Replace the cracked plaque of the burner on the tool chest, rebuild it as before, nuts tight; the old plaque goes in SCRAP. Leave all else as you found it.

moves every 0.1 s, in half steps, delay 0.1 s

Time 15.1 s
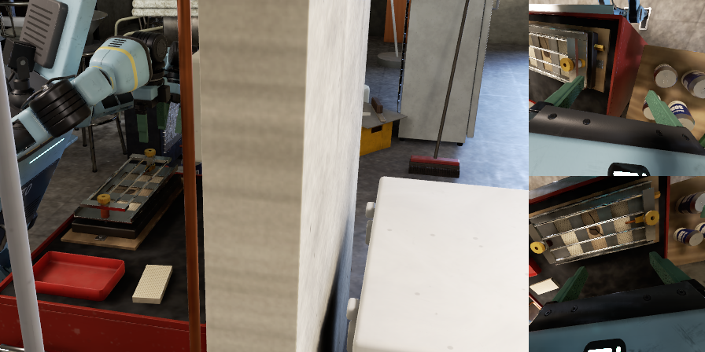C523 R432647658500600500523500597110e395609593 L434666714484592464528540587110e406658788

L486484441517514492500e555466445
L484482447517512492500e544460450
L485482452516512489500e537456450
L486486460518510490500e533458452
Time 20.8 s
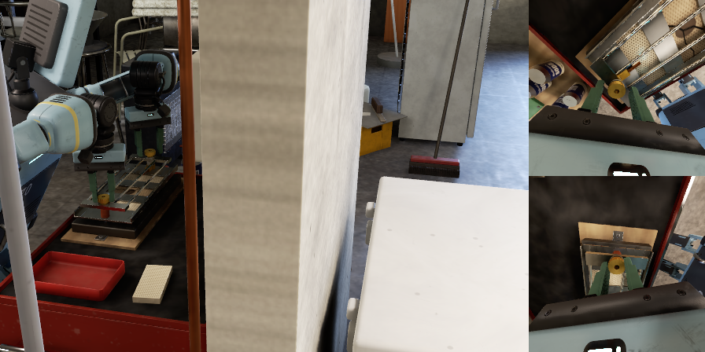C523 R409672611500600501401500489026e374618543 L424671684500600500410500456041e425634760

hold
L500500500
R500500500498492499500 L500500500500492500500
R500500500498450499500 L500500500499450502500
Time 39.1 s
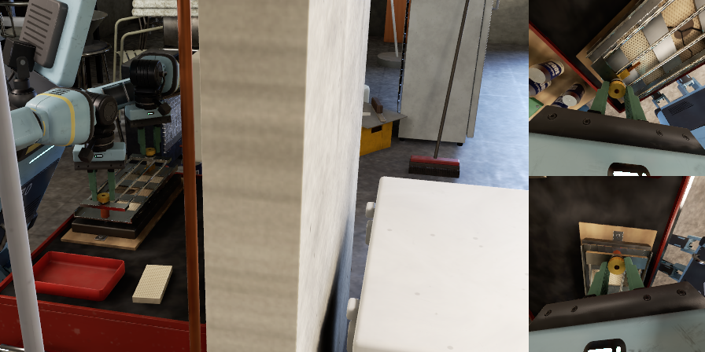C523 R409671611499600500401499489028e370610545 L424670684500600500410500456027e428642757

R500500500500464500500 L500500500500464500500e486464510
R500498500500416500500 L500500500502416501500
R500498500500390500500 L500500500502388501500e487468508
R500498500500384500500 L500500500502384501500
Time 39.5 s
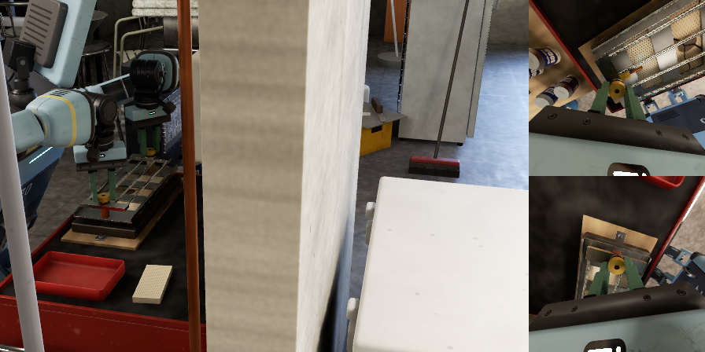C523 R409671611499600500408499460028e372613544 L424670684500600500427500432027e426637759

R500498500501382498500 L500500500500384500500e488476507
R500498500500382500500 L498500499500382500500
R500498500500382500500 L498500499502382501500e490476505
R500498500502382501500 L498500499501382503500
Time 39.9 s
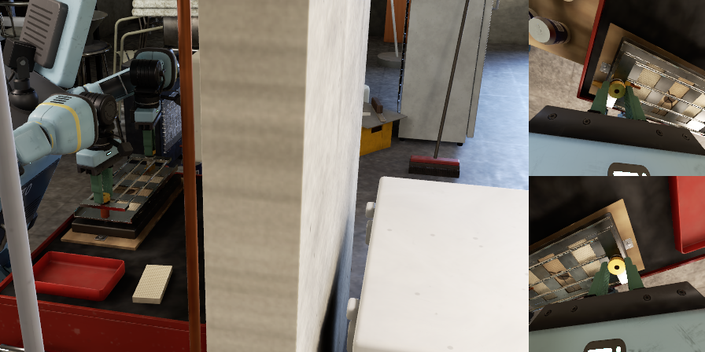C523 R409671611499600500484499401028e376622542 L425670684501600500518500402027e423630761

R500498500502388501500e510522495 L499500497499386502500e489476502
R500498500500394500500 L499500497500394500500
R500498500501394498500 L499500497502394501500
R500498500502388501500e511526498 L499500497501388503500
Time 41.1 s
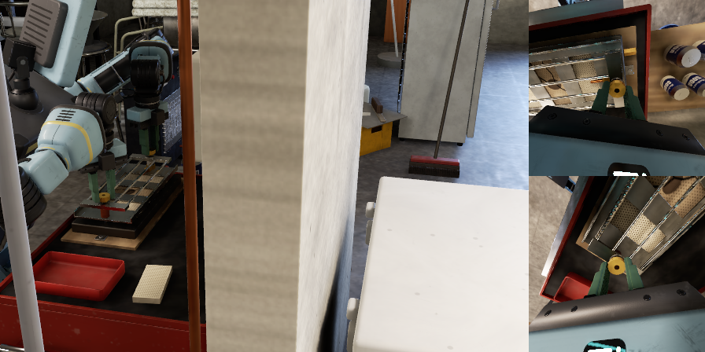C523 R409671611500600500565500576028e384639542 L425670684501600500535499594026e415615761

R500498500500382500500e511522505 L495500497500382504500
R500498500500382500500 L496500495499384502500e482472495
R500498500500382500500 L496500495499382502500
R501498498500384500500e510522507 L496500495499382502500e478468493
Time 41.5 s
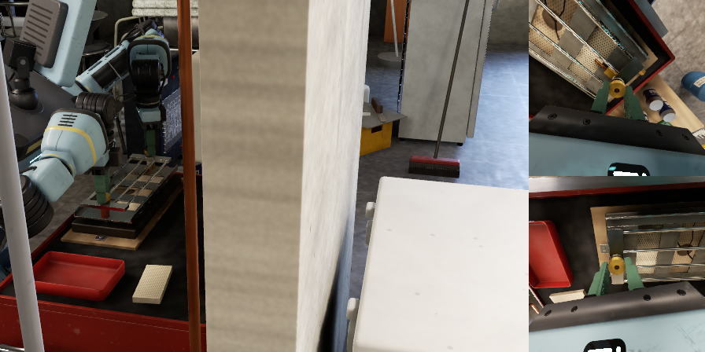C523 R409671612499600500492500600028e386643543 L425670685501600501459500591026e413611761

R501498498500404500510 L496500495499404502510
R501498498501450498508 L497500493499452502509
hold
hold
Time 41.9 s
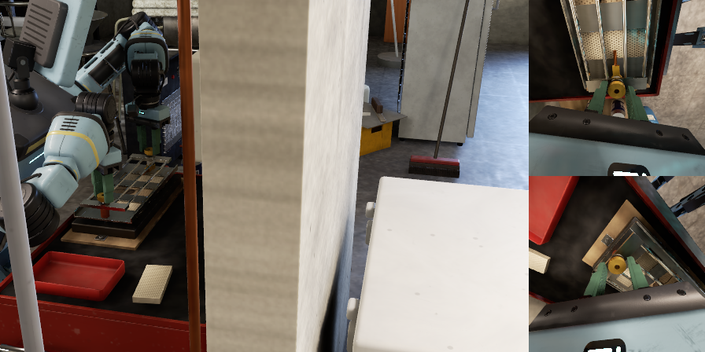C523 R409670611500600500433500574038e388647544 L425670684500600500412500547035e409606759

R499500502499522502500e493482496 L499500502499522502500e515522507
R499500502499566502500 L499500502500564500500e531546511
R500500500500598500500 L502500501498598499500
R500500500500608500500e487474491 L502500501498610499500
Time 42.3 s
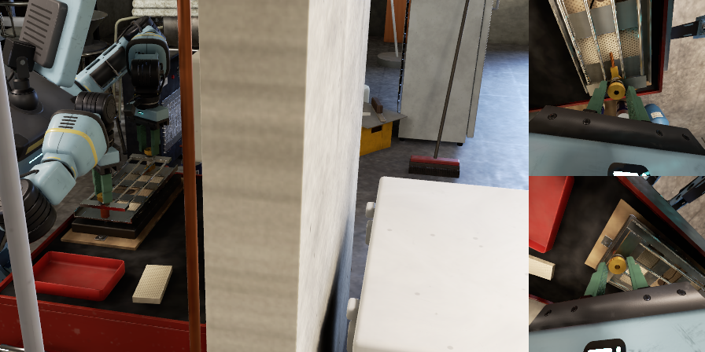C523 R409670611499600500451500587036e387644544 L424670684500600500424500565035e413610760

R498500499500610500500 L500500500498612499500
R498500499500612500500 L500502500499612497500
R500502500502610501500e489478495 L502502501501610498500e513524499
R502500501500610500500 L502500501500610500500
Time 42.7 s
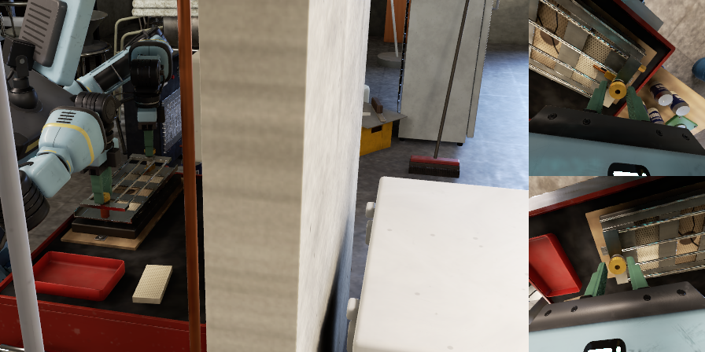C523 R409671611500600500541500591036e384637542 L424670684500600500508500600035e418619761

R500498500500612500500 L500500500500612500500
R500498500500610500500e488474497 L500500500498612499500e510520499
R500500500500610500500 L500500500498610499500
R500500500500610500500 L499500502499610497500
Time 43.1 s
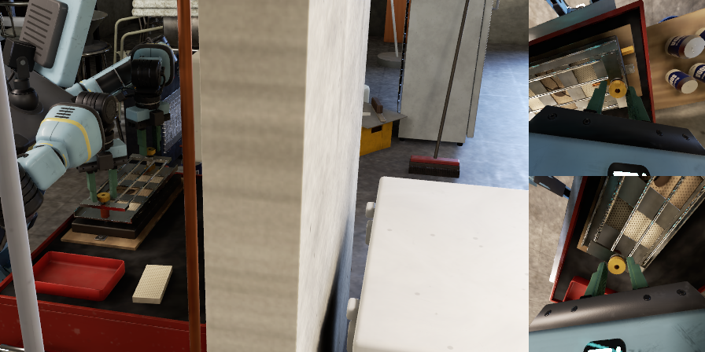C523 R409670611499600500591501541036e382633542 L425670684500600500573500568035e420623761

R500500500500610500500e487474499 L500500500499612497500e511520498
R500500500500610500500 L500500500501612498500
R500500500500612500500 L500500500500612500500
R500500500500612500500e486474500 L500500500500612500500e511522498
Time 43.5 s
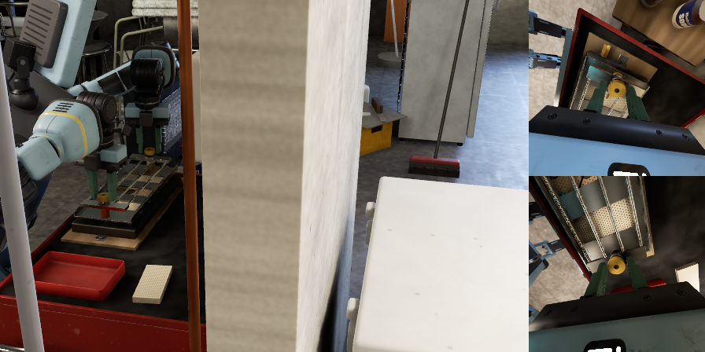C523 R409670611499600500591500459036e379628542 L424670684500600500600500491035e422628761

R500500500500610500500 L502500501498610499500
R499500502500610500500 L500500500499610497500e509518494
R499500502500610500500 L500500500499610497500
R500500500500610500500e485470505 L500500500500612500500e508518495
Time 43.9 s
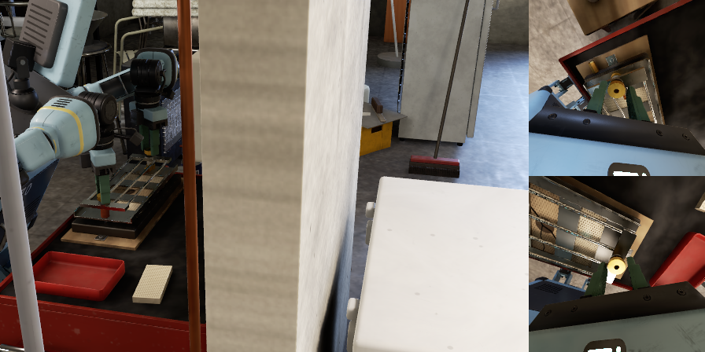C523 R409671611499600500531500405036e377622542 L424670684500600500560500420035e425633760

R500500500500610500500 L500502500500612500500
R500500500500610500500 L500500500499612497500
R500500500500610500500e485472509 L500500500498612499500e509520494
R500500500500612500500 L500500500500612500500
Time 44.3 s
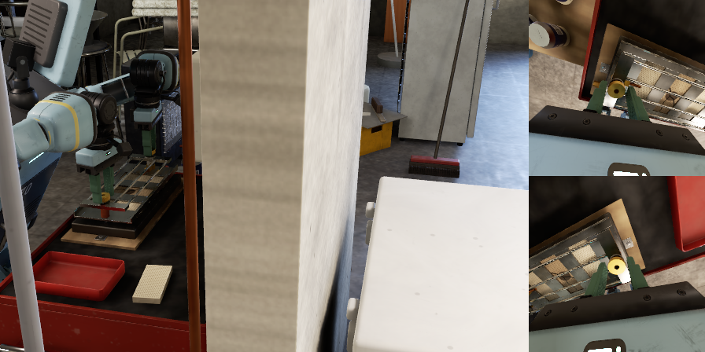C523 R409671611500600500441500419036e373615543 L424670684500600500469500405035e427638758

R500500500500610500500 L499500502501610498500
R500500500499610502500e485468512 L502500501499610497500e506520494
R500500500499590502500 L502500501500590500500
R500498500500546500500 L500500500500546500500
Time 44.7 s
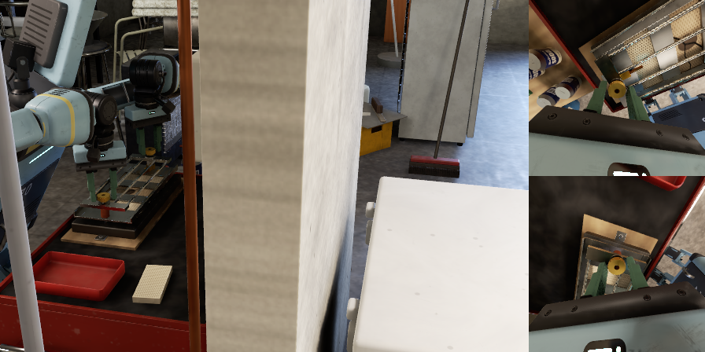C523 R409671611499600500402499479036e370610545 L424670684500600500413500450035e428642757

R500500500500512500500 L500502500500514500500
hold
R500500500 L500500500
R500500500500500500480 L500500500500498500480
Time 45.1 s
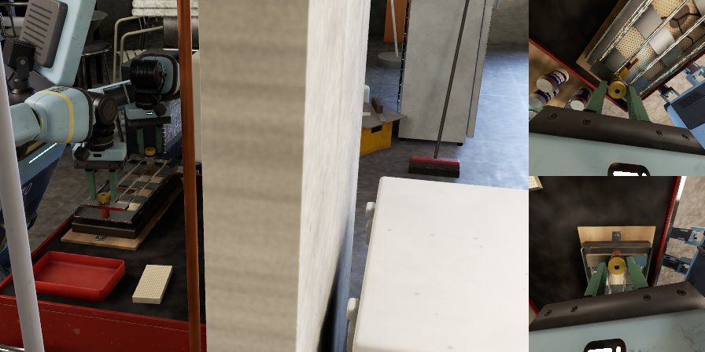C523 R409670611499600500400499500036e369608546 L424670684500600500405500470035e429643756

hold
hold
hold
R500500500500476500500e498500499 L500500500500478500500e493484507
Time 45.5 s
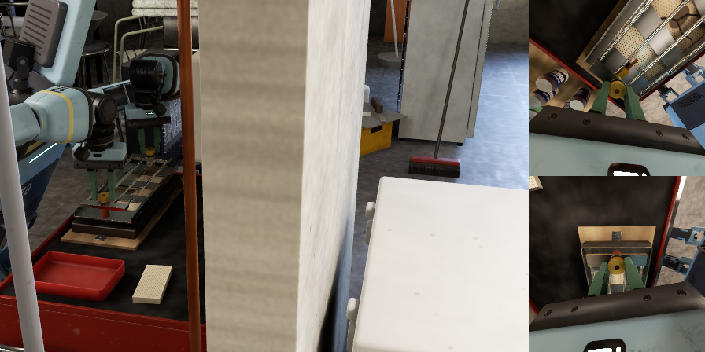C523 R409670611499600500400499500028e369608546 L424670684500600500405500469026e429643756

R500500500500430500500e515530488 L500500500500432500500
R500500500500396500500 L500498500500396500500
R500500500500384500500 L500498500501382503500e489472510
R500500500500382500500 L500498500501382503500
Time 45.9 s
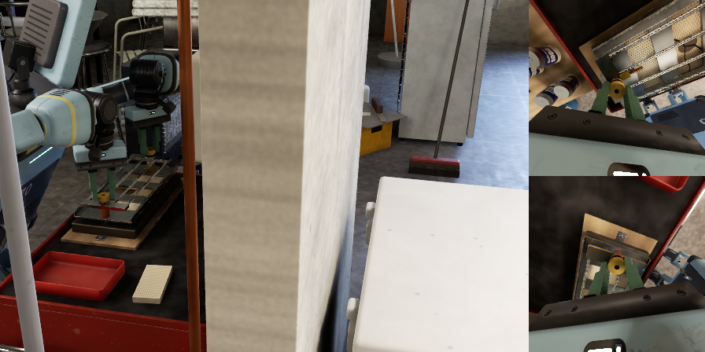C523 R409670611499600500410499456028e372613544 L424670684500600500428500431026e427640758

R500500500502382501500 L500498500500382500500
R500500500502382501500e512528493 L500498500500382500500e491476506
R500500500500382500500 L500498500501382503500
R500500500501382498500 L500498500501382503500e488472504
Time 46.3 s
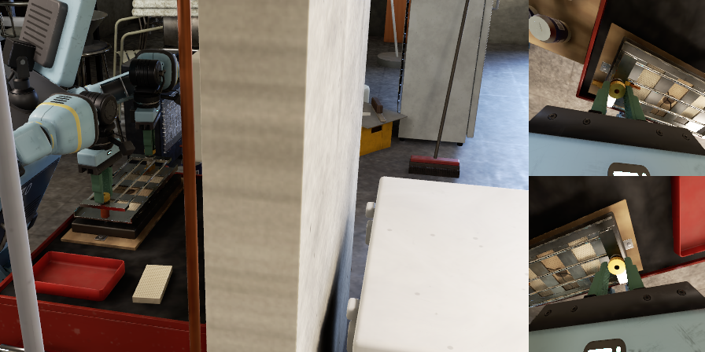C523 R409670611499600500478500402028e375620543 L424670684501600500509500400026e425634760

R500498500500382500500 L499498497501382503500
R500498500500382500500e513524499 L499498497501382503500
R500498500502382501500 L499498497501382503500
R500498500500382500500 L499498497501382503500e489476502
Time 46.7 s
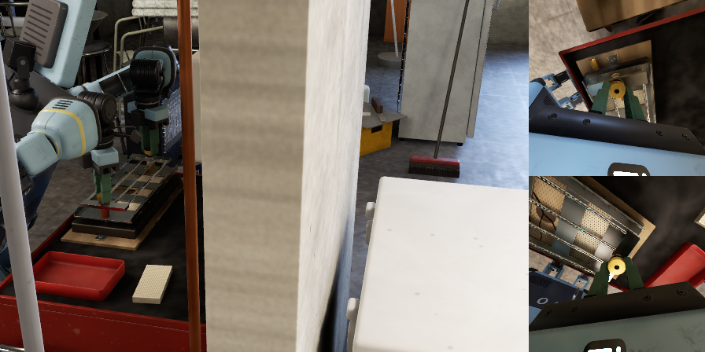C523 R409670611500600500562500422028e378626542 L424670684500600500583500444026e423629761

R500498500500382500500 L499498497501382503500
R500498500502382501500e510522499 L499498497501382503500e487474501
R500498500502384501500 L499498497501384503500
R500498500500382500500 L499498497499382502500e487476501
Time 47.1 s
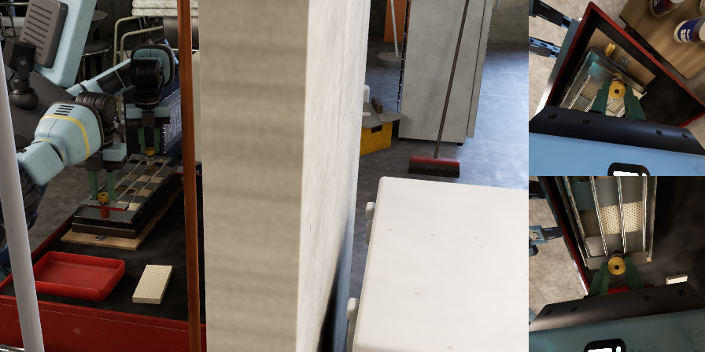C523 R409670611500600500600500499028e381632542 L424670684501600500595499530026e420624761

R500498500500382500500 L499498497499382502500
R500498500500382500500e511522502 L499498497499382502500e486474500
R501498498500382500500 L499498497498382503500
R501498498500382500500 L498498496498382503500e482472498
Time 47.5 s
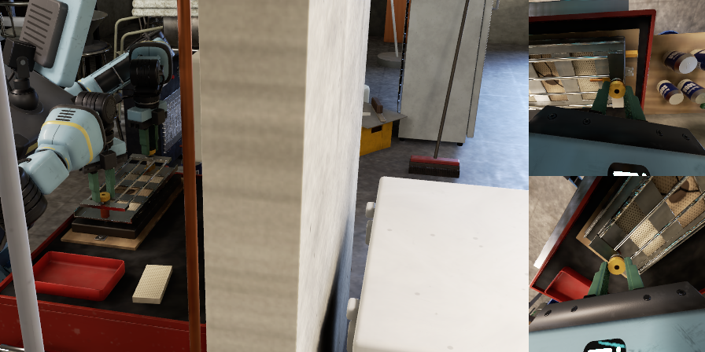C523 R409670611500600500563500577028e384637542 L425670684501600500537499593026e417618761

R501496498500382500500 L498498496499382502500
R501496498500384500500e510518507 L498496496499384502500e481470497
R500498500500382500500 L498494496499384502500
R498496499500382500500 L498494496499382502500e480468494
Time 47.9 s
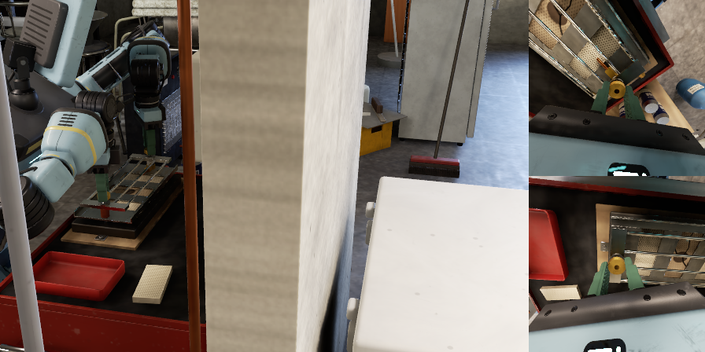C523 R409670611500600500469500595028e387644544 L425670684500600500442500581026e412610761

R498496499500382500500 L498496496499382502500
R500498500500406500500 L500498500502406501500e480472494
R500500500500450500500 L502500501502450501500
R500500500 L500498500500486500500
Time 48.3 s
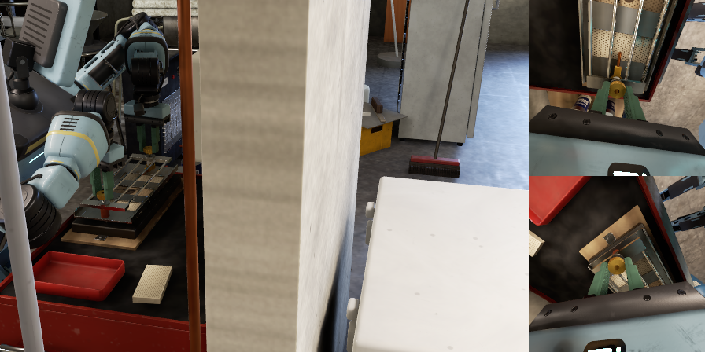C523 R409669611499600500414499552028e389648545 L424669684500600500403500523026e409605760

hold
L500500500
R500498500e495486497 L500498500
R500492500499500497500e493480496 L500494500e503506502
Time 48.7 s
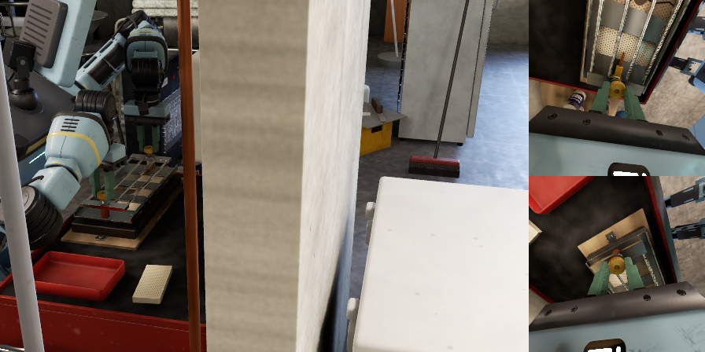C523 R409669611499600500411499546028e389648545 L424669684500600500401500517026e409605759

R499486494499512497500e485466490 L508486498500514500500e517520504
R496480481500534500500e464444474 L524480496500540500500e535542501
R493480467500558500500e445432464 L540482493500566500500e553566496
R489490455500578500500e436446459 L553490489500588500500e552566486
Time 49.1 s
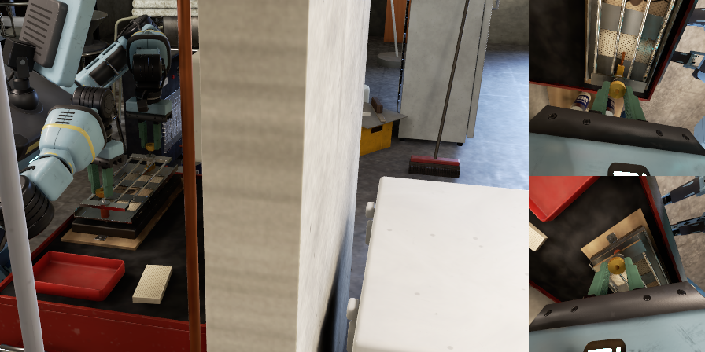C523 R408666610500600500417500556028e385640542 L427666683500600500405500531026e412610760

R489498447500590500500e432458458 L561498487498600499500e539546480
R488500445502592501500e438476463 L562500485499602497500e530530476
R489504447501590498500e446494465 L559500486499602497500e525526476
R489516450500588500500e451506468 L559502486498602499500e524524475
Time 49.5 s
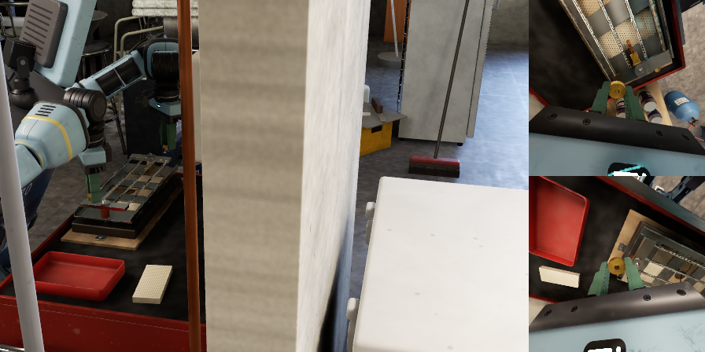C523 R406665599500600500468500595028e371631533 L439665681500600500448500585026e422621756

R491536459500574500500 L554516487498592499500e520526480
R495562475500544500500 L541552491499572497500
R498582489500520500500 L528582494499548497500
R499586497 L514592497500524500500
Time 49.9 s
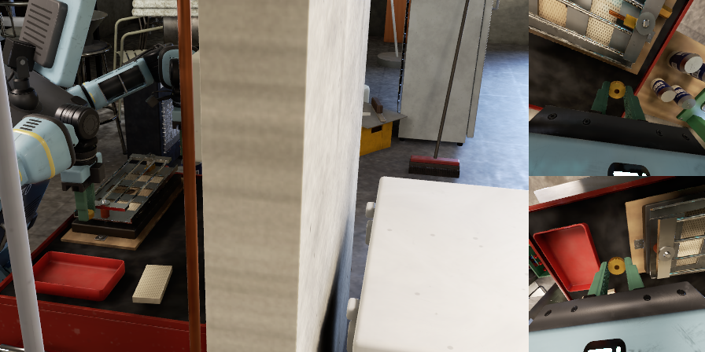C523 R404673590500600500519500598028e362635527 L450670678500600500512500599026e427627751

R500574500 L503586499
R500556500e497520493 L500570500
R500540500 L498552499
R500528500 L497536501
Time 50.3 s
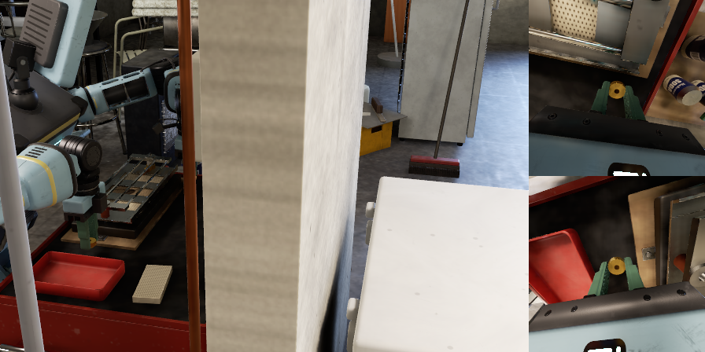C523 R404690590500600500522500598028e362642525 L452689678500600500523500597026e429637752

R500518500 L500522500
R500508500 L500508500
hold
hold
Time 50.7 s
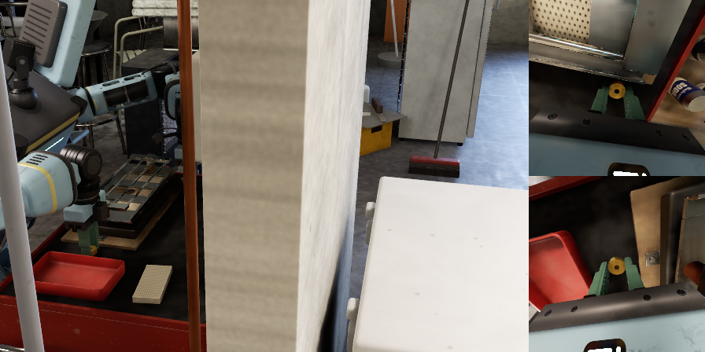C523 R404694589501600500522500598028e362644525 L452693678500600500523500597026e430639752

R500500500 L500500500
hold
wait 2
R500500500500500500511 L501500498500500500513
hold
